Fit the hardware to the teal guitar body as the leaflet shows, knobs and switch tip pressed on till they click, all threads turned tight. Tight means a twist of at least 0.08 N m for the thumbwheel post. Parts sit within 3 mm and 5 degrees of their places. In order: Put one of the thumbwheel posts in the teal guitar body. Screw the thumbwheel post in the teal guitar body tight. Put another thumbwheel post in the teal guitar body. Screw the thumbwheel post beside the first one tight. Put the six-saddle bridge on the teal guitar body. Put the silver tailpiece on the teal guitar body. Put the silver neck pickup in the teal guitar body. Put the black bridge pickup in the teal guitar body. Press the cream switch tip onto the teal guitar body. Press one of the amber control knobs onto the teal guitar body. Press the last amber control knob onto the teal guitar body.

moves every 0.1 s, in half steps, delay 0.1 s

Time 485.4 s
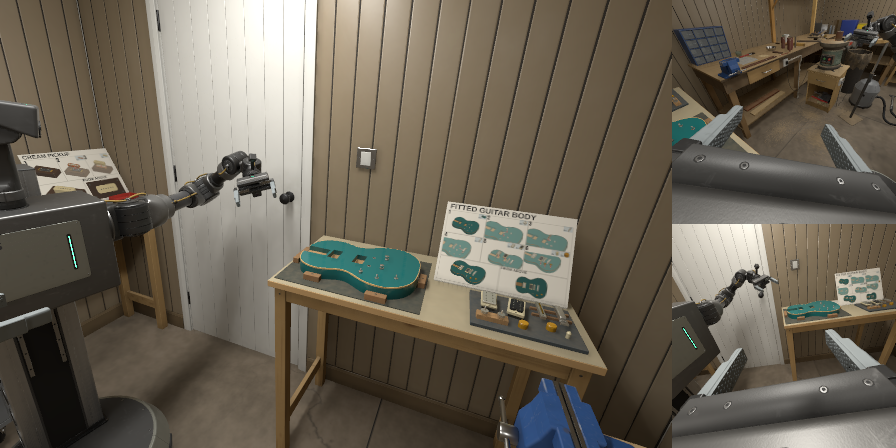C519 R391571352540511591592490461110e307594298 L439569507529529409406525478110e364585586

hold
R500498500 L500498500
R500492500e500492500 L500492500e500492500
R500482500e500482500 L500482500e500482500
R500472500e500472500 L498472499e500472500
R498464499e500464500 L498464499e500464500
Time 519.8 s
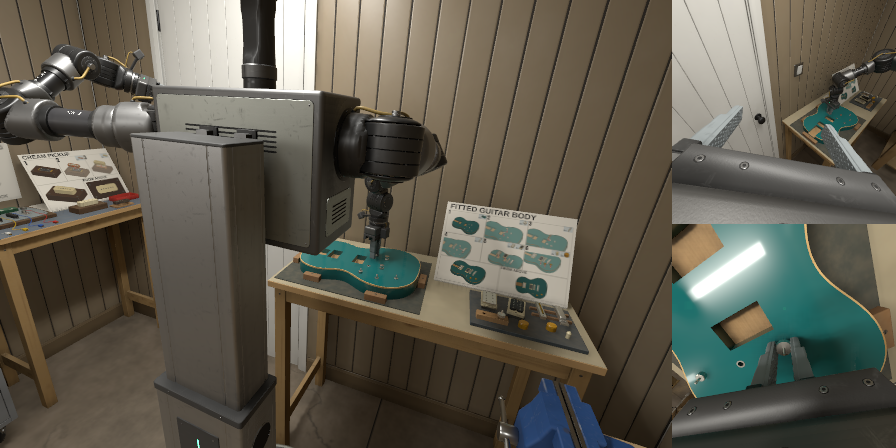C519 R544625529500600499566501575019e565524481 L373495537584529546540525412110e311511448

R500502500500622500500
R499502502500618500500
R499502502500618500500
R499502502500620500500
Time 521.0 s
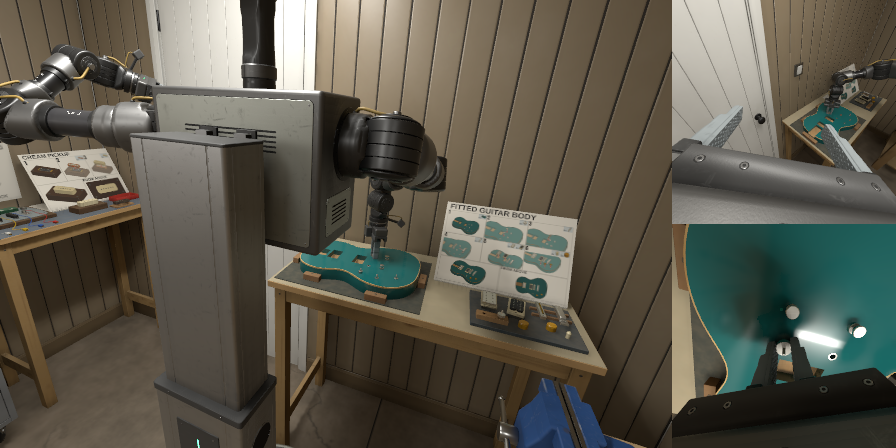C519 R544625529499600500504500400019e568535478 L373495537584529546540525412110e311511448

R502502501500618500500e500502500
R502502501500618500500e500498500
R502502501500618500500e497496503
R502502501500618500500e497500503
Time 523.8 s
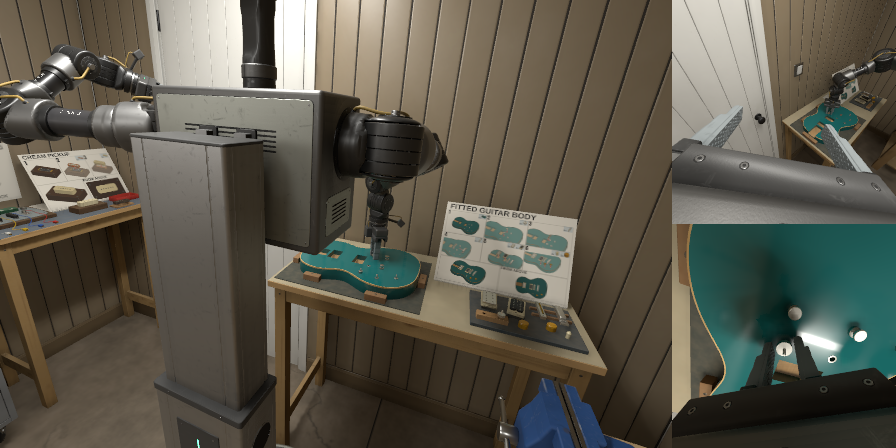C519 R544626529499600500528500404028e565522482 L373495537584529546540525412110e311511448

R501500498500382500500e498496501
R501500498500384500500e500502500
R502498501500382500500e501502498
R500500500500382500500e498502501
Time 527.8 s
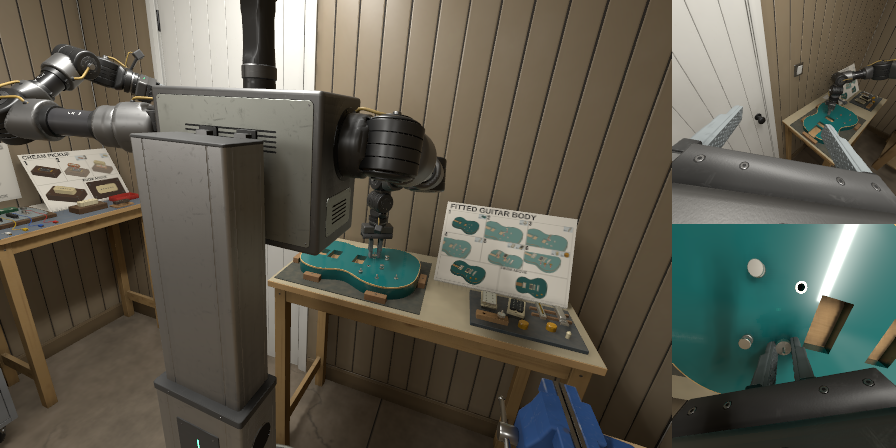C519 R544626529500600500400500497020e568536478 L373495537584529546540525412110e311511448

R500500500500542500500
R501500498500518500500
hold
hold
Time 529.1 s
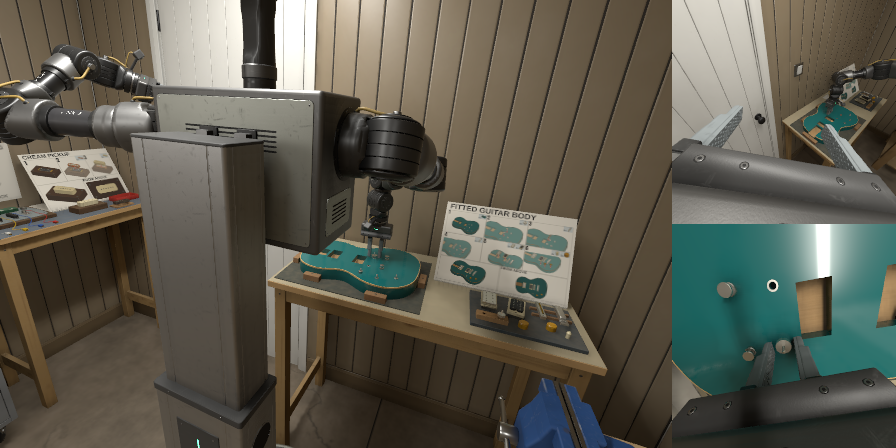C519 R544624529500600501405500530028e568535478 L373495537584529546540525412110e311511448

R522452479500478500500e537442493
R541472461500460500506e553450479
R569490435498440499500e575460458
R591496414498426499500e595466436
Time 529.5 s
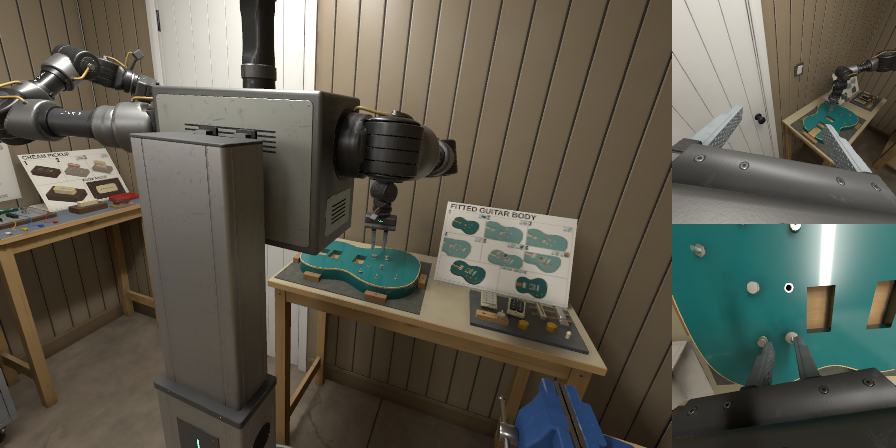C519 R547616526501600501401501517028e575524476 L373496537584529546540524412110e311511448

R605500399498418499500e607474415
R611500395500414500500e606474404
R613500393500414500500e596472401
R611500395498416501500e585474398
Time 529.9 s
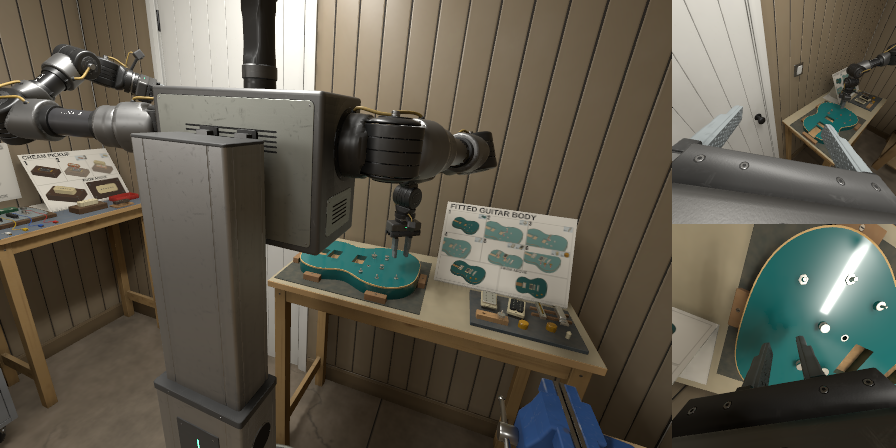C519 R566615508501600501406501465034e594518462 L373495537584529546540525412110e311511448

R611498395498416499500e576472394
R611500395498416499500
R612500397500414500500
R612502395500414500500e551498377
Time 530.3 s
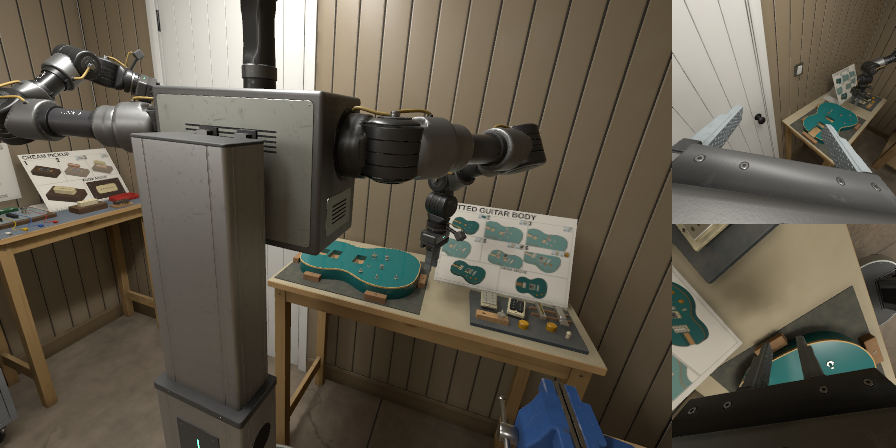C519 R588615487501600501440501420034e610512441 L373495537584529546540524412110e311511448

R613500393500414500500e544500373
R608500396498414499500e535510375 Le499502502
R602500403498414499500
R591500414500414500500
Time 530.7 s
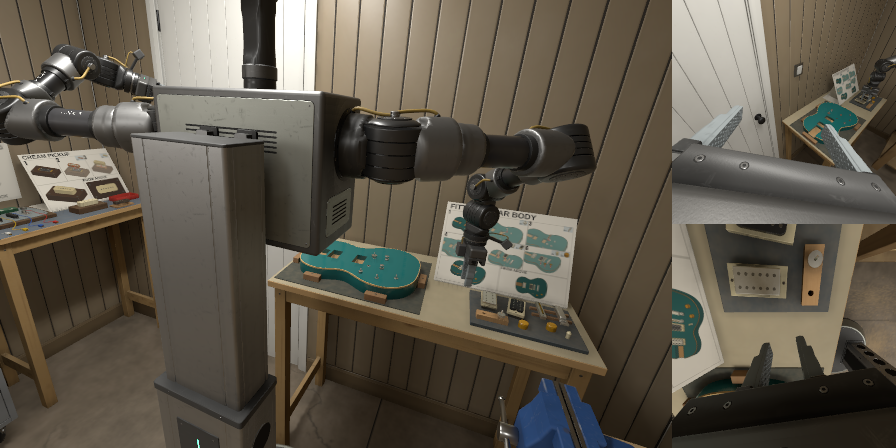C519 R609615467500600501493501400034e619512417 L373495537584529546540525412110e311511448

R574500431500420500500e509504426 Le500498500
R558500445501428498500
R539502463501446498500
R524506479500464500500
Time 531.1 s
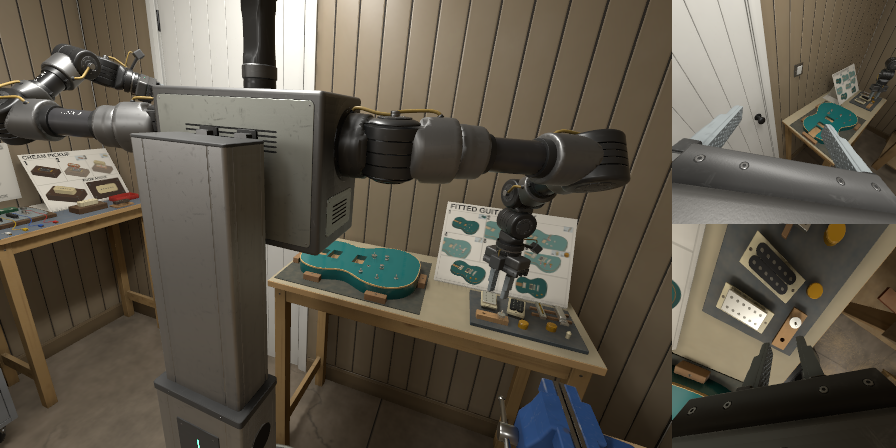C519 R625615453499600500545501411034e621513401 L373495537584529546540525412110e311511448

R510508492500482500500
R503508497
R501506498
R500504500
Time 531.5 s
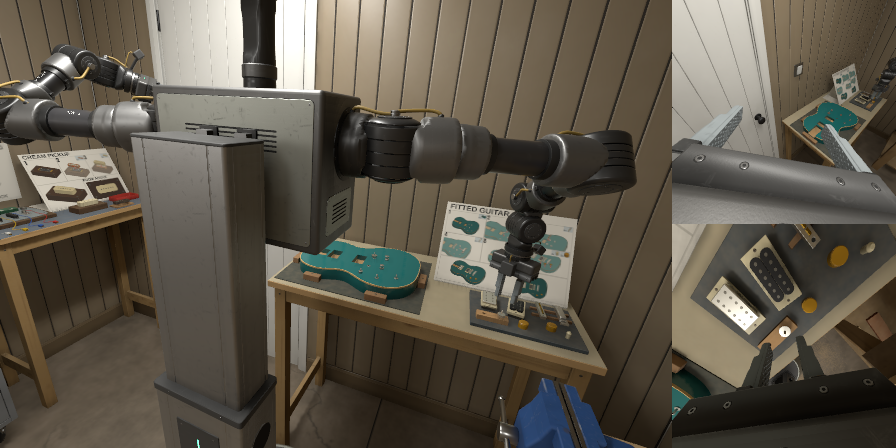C519 R628617450499600501559501419034e621514399 L373495537584529546540525412110e311511448

hold
hold
hold
R500512500
R500524500498498499500
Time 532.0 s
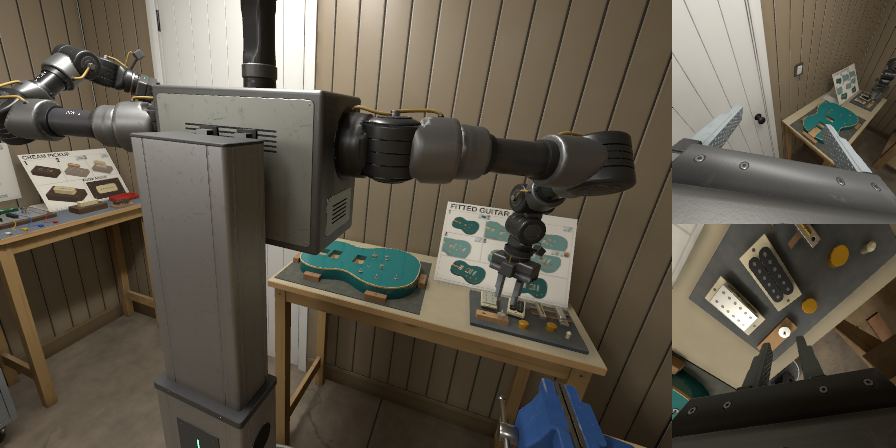C519 R628617450500600501559501419034e621514399 L373495537584529546540525412110e311511448

R501538498
R499546498
R499548498
R500540500
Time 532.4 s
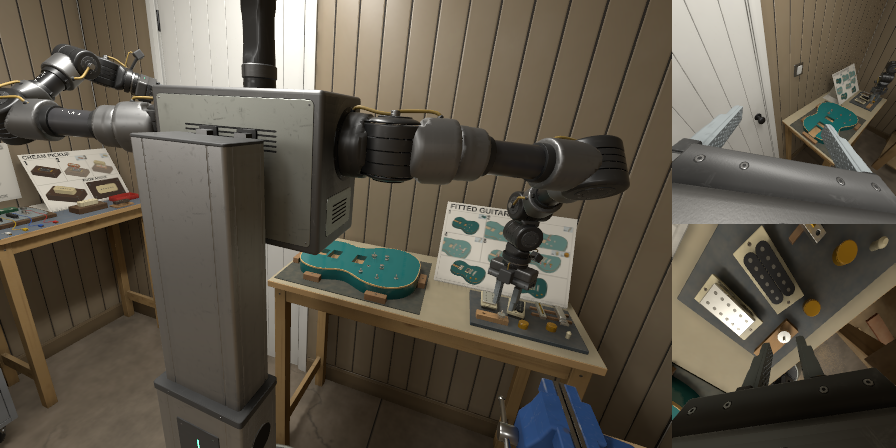C519 R628624450500600500559500420034e621517402 L373495537584529546540525412110e311511448

R502530501
R500522500
hold
R500504500
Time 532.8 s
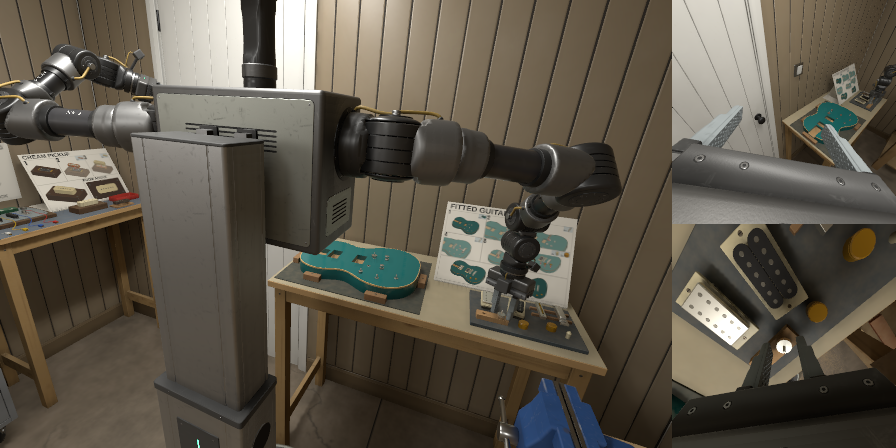C519 R628630450500600500559500420034e620520404 L373495537584529546540525412110e311511448

R500500500
R500500500500500500475
hold
hold
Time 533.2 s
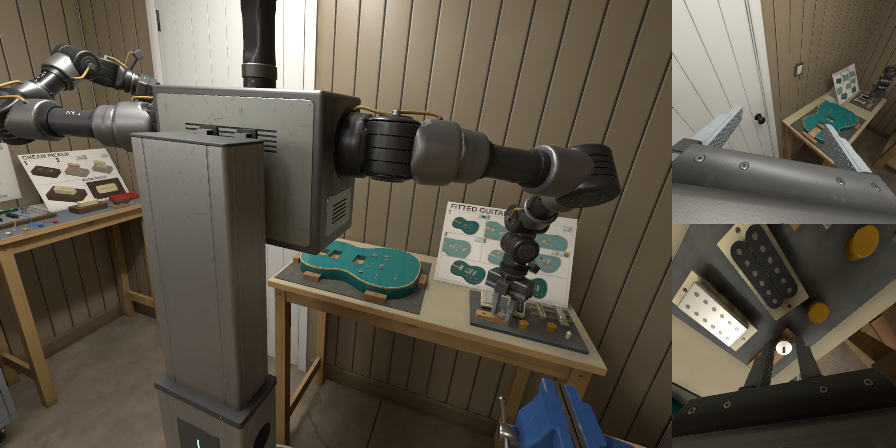C519 R628631449500600500559500420023e620520404 L373495537584529546540525412110e311511448

hold
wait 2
R500486500
R500470500
R500438500
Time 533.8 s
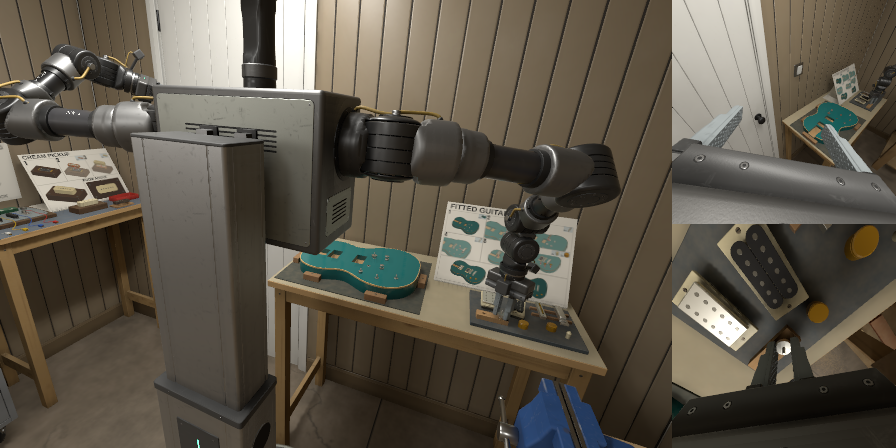C519 R628630449500600499559500420019e620520404 L373495537584529546540525412110e311511448

R498418501500496500500
R487420511500484500500
R470442521500470500500
R447470538498450499500e498478532
